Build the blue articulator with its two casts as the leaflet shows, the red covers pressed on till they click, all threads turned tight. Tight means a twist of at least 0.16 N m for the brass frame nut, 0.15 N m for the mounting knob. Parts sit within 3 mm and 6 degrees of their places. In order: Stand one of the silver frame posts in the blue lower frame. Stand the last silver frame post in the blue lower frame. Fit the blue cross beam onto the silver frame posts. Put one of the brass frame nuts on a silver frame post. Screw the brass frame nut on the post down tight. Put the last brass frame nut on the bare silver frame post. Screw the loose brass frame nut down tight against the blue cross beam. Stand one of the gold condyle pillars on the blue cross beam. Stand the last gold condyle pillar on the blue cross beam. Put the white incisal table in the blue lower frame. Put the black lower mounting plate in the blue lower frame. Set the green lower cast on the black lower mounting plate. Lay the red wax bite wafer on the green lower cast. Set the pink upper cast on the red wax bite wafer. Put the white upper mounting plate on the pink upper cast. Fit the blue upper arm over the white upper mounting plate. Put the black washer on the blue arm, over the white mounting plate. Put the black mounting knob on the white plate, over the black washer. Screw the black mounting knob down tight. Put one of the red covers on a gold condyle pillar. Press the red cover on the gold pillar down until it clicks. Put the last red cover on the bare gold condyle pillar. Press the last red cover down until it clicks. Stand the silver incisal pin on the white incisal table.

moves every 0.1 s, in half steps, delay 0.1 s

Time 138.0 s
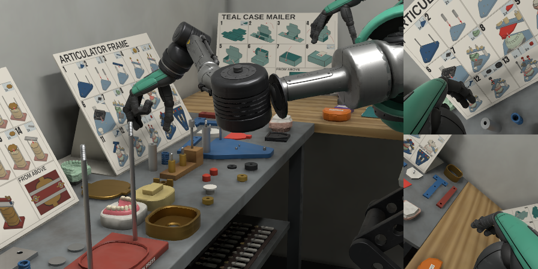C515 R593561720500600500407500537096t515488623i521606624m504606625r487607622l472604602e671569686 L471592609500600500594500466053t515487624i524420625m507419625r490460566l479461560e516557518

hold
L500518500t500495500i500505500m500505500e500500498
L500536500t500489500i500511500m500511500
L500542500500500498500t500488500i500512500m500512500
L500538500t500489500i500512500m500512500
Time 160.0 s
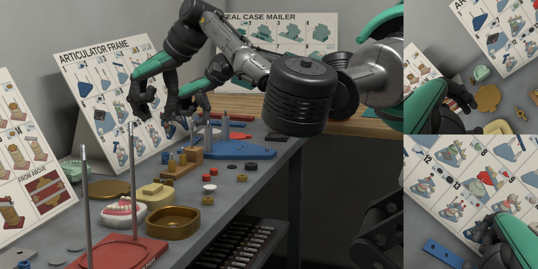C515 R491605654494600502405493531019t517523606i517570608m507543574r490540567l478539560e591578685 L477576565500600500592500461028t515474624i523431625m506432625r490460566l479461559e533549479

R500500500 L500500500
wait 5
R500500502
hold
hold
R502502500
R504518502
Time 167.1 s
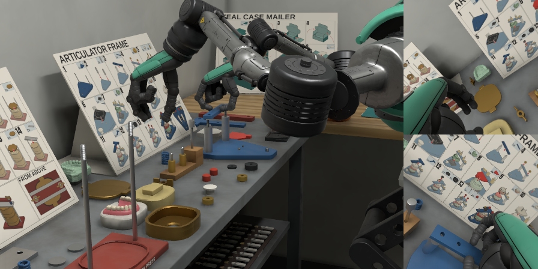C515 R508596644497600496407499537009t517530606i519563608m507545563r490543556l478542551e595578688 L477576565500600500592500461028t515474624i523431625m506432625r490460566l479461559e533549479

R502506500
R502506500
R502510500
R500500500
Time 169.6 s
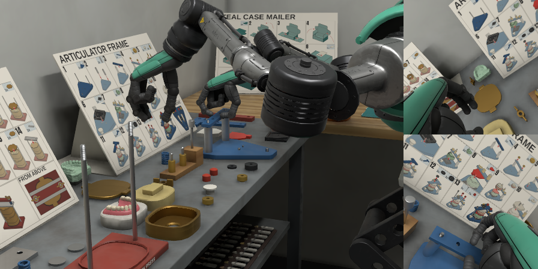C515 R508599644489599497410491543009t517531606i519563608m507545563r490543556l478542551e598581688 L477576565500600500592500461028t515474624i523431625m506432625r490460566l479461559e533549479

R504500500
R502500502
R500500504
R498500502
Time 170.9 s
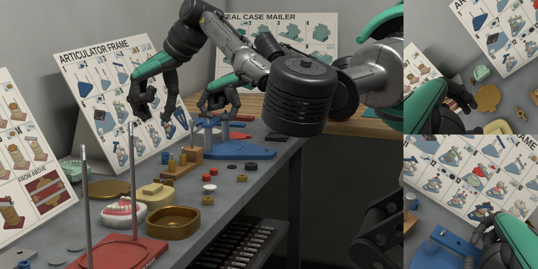C515 R508600644489599497410491543009t517531606i518563608m507545563r490543556l478542551e598581688 L477576565500600500592500461028t515474624i523431625m506432625r490460566l479461559e533549479

R500502500t500501500i500498500
Rt500499500i500501500
R502500500t500498500i500502500
R502486500t500497501i500503500
R500470500t500497500i500503500
R500458500t500496500i500505500m500499503r500499502l500499501
R500458498i499504500m500499506r500498505l501498505
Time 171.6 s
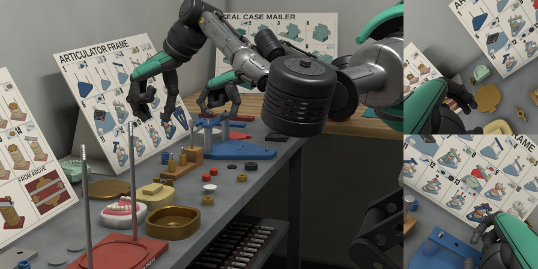C515 R509597644489599497410491543014t517527606i518567608m507545563r490543556l478542551e597580688 L477576565500600500592500461028t515474624i523431625m506432625r490460566l479461559e533549479

R500472500r500499504l500499503
Ri499500499m500500506r500497504l501499505
Rm500500505r500498504l501499504
Rm500499505
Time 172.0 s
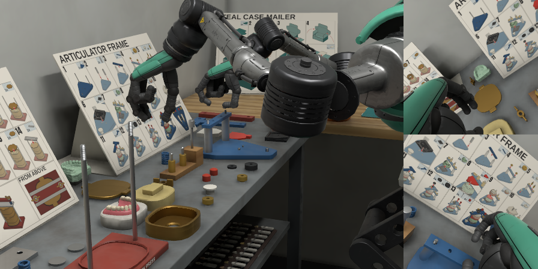C515 R508592644489599497410491543017t518525606i517570608m507544570r490540561l478540556e595579687 L477576565500600500592500461028t515474624i523431625m506432625r490460566l479461559e533549479

Rl500500501
Rt500497504i500504506m499499505r500501501
Rt500488514i500515515m499502521
Rt502477518i502528517m498523543r500501501
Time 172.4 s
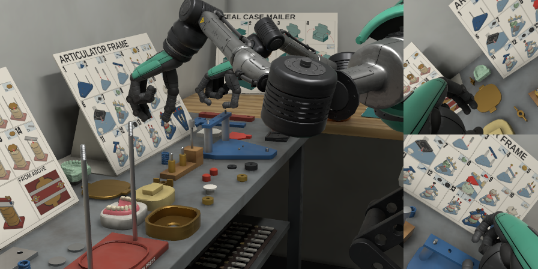C515 R508592644489599497410491543019t517523608i517572611m506543576r490540564l478540558e595579687 L477576565500600500592500461028t515474624i523431625m506432625r490460566l479461559e533549479

Rt498470512i503528510m500555545r500500502l501500501
Rt498475504i505519502m500554529
Rt497486499i505508499m502538509
Rt499494499i504503499m501518500
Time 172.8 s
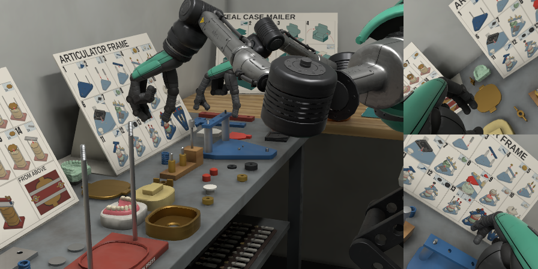C515 R508592644489599497410491543093t516491624i521604625m505594626r490540566l479540559e595579687 L477576565500600500592500461028t515474624i523431625m506432625r490460566l479461559e533549479

hold
hold
hold
R506494478t500502501i500499500m500497500 L492498477
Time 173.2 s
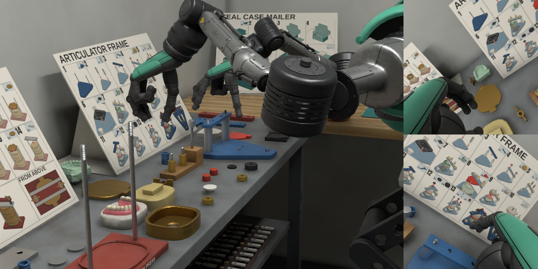C515 R508592644489599497410491543096t516488623i523602626m506606625r490540566l479540559e595579687 L477576565500600500592500461028t515474624i523431625m506432625r490460566l479461559e533549479

R510490455500500498500t499508501i500494500m500491500 L480498454
R514484429500500496500t500512501i500492499m500488500e456496472 L470500427
R515482415502498494500t500513501m500488500e445494463 L463500411
R518482405502498494500i501492499m500488500e440496453 L458500400
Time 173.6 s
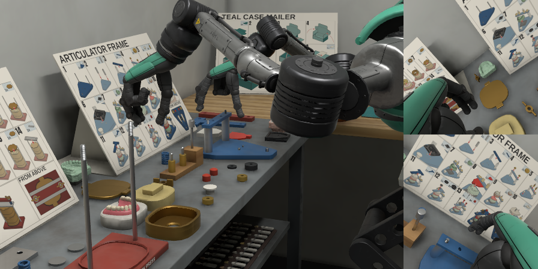C515 R511590634491600498410493543083t515496624i523593626m506596625r490540566l479540559e588578682 L472576554500600500592500461028t515474624i523431625m506432625r490460566l479461559e540547473

R520488403501500494500i500490500m500488500e438500445 L458500400
R520498405501500494500t500503498i500494500m500495500e445502441 L458498400
R518514407501498494500t500507499i500495500m500496500e452494448 L460498404
R518530411501498494500t500502500i500498500e457474462 L465498419
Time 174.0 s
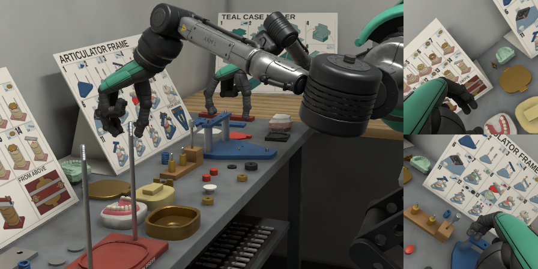C515 R515589615495600499410496543064t515505625i523585625m506584625r490540566l479540559e576578671 L464576533500600500592500461028t515474624i523431625m506432625r490460566l479461559e548545467

R517544415t500506500i500494500m500494499r500500498l500500499e460462473 L473500438
R517552419500498496500t499503500i500499500m500499500r499500500l500499501e460458473 L485500465
R517550423500498496500t500505500i500498500m500499500r500500499l500499500e463458467
R514542435500498496500t500501500i500502500m500502501r500500501l500500501e469466465 L500498500
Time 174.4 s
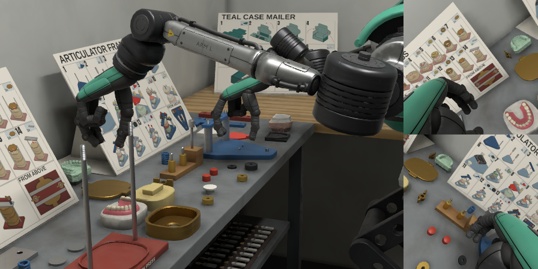C515 R519598597498600500409498542055t515511625i524581625m506581625r490540565l479539559e568570664 L459576522500600500592500461028t515474624i523431625m506432625r490460566l479461559e550545466

R510532451500500496500e476474470
R506518472e487488483
Re496496496
hold
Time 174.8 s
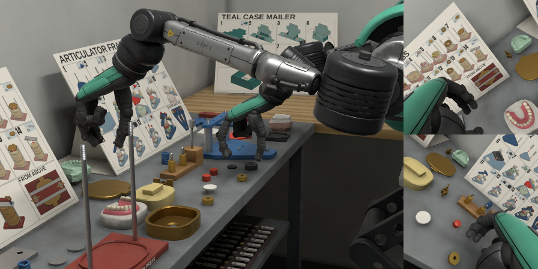C515 R521604588500600501409500542056t515511625i524582625m506582626r490540566l479539560e565566660 L459576522500600500592500461028t515474624i523431625m506432625r490460566l479461559e550545466

hold
hold
hold
hold
R500520502t500505500i500494500m500494500e499494506
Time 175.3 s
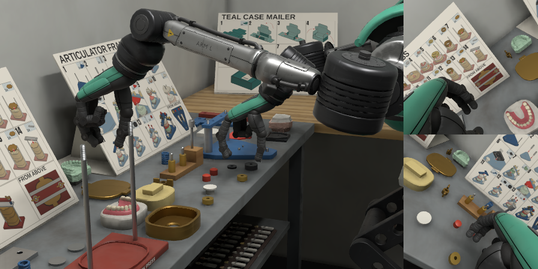C515 R521604588500600500409500542056t515511625i524582625m506582626r490540566l479539560e565567660 L459576522500600500592500461028t515474624i523431625m506432625r490460566l479461559e550545466

R498540504498500498500t500511500i500489500m500488500e501490510
R498548504t500512500i500488500m500488500e503498508
R500542502t500511500i500488500m500487500e504508504
R502532500t500510500i500488500m500489500
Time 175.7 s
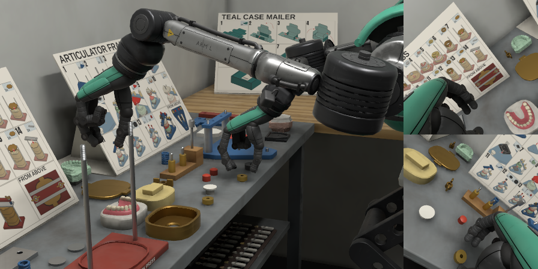C515 R521613589501600499409501542031t515523625i524569625m506569626r490540566l479539560e565566661 L459576523500600500592500461028t515474624i523431625m506432625r490460566l479461559e550545466

R500520500t500510500i500495500m500494500
R500510500t500504500i500495500m500496500
Rt500502500i500499500
Rt500505498i500496499m500495498r500500499l500500499
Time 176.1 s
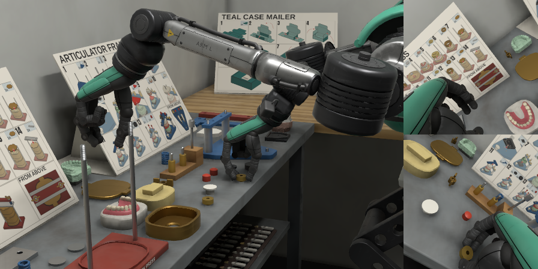C515 R521615589501600499409501542018t515529625i524562626m506562626r490540566l479539560e566568661 L459576523500600500592500461028t515474624i523431625m506432625r490460566l479461559e550545466

R500500500t501511496i499494498m500493497r500500497l500500497
Rt501512496l501500497
R500500500i499494498m500493497r500500497
Rt501513496i499493498m500492497r500500497l501501498
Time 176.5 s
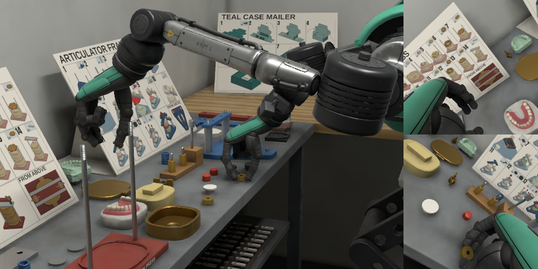C515 R521616589501600499409501542015t516531624i524561625m506561625r490540563l479539557e566568661 L459576523500600500592500461028t515474624i523431625m506432625r490460566l479461559e550545466

Rl501501498
Rt501514496r500500497l500500498
Rt501513496r500500497l500500498
hold
Rt501512496i499494498r500501497l500501498
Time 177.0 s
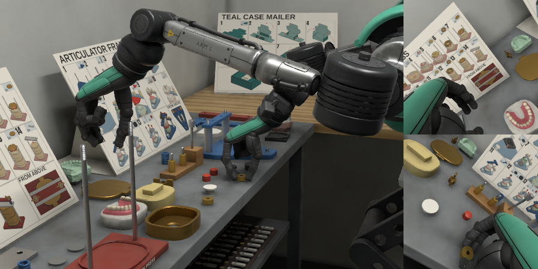C515 R521616589501600499409501542014t516531624i524561625m506561625r490540560l479540554e566568661 L459576523500600500592500461028t515474624i523431625m506432625r490460566l479461559e550545466

Rt500511497m500493497l500501498
R500498500i499495498
R500494500i499495499r500501499l500501499
R500486500t501512497l500501499
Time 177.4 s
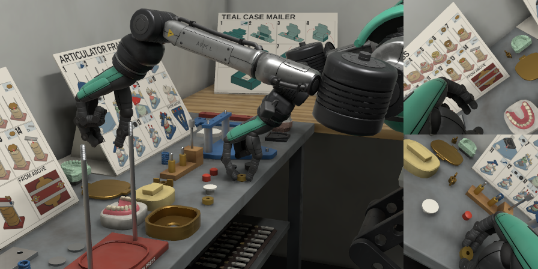C515 R521615589501600499409501542015t515531624i524560625m507561625r490541557l478541552e566568661 L459576523500600500592500461028t515474624i523431625m506432625r490460566l479461559e550545466

R502476500r499501499
R502460500
R499448506500498500500t501510498i499496499m499494498r500502499
R498436524500492500500t501509498m499495498
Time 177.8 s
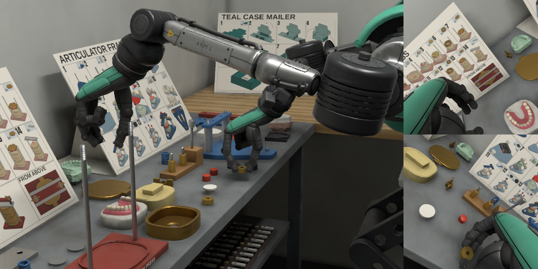C515 R521608589501600499409501541015t515531624i524560625m507561625r490542556l478542551e565565662 L459576522500600500592500461028t515474624i523431625m506432625r490460566l479461559e550545466

R496436550502488500500t501508498i499497499e518464552
R493450578502482500500t501507498m500496498e540466578
R492468598500476500500t501505498i499498499r499499501l501500501e562476594
R493478608500472500500t501505499m500497499r500499502l501499501e580484599
